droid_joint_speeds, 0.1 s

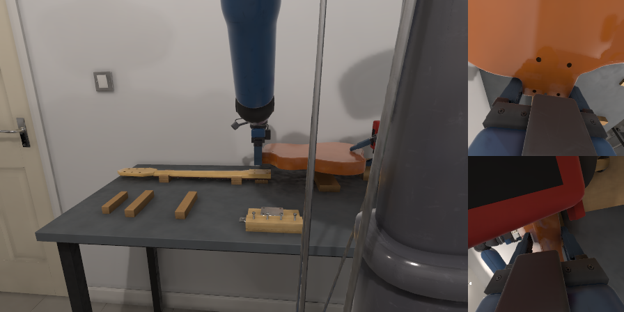R joints 15 24 58 61 -82 -4, 622 -158 104, 29 82 -50, -17 -47 -87, 60. L joints -1 33 61 0 -94 -89, 630 208 92, 0 1 -100, -100 0 0, 77. Torso joints 800. Base. Camera -387 196 391, 96 10 -27, 10 -100 -2

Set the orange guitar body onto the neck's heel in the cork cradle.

[-0.04, -0.05, -0.07, 0.03, 0.15, -0.09, 0.39, 0.04, -0.01, -0.13, 0.00, 0.14, -0.04, 0.28, 0.000, 0.000, 0.000, 0.00]
